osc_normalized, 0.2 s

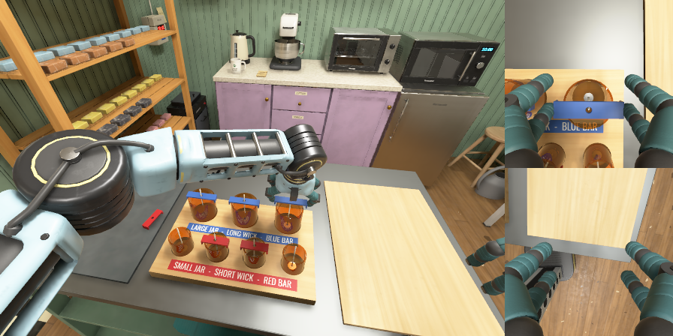R 283 -382 232, 20 -1 -98, -4 -100 0, 76, tips 19 -46 131, 19 46 131, -19 46 131, -19 -47 131. L 555 -123 128, 43 -9 -90, -21 -98 0, 74, tips 19 45 131, 19 -45 131, -19 -47 131, -19 47 131. Base. Camera 139 -6 546, 78 -3 -62, -4 -100 0

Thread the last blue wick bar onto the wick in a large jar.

[0.000, 0.000, 0.000, 0.000, 0.000, 0.000, -0.37, 0.000, 0.000, 0.000, 0.000, 0.000, 0.000, 0.000, 0.000, 0.000, 0.000, 0.000, 0.000, 0.003, 0.004, -0.061, 0.000, 0.000, 0.000, -0.34, 0.000, 0.000, 0.000, 0.000, 0.000, 0.000, 0.000, 0.000, 0.000, 0.000, 0.000, 0.000, 0.000, 0.000, 0.000]
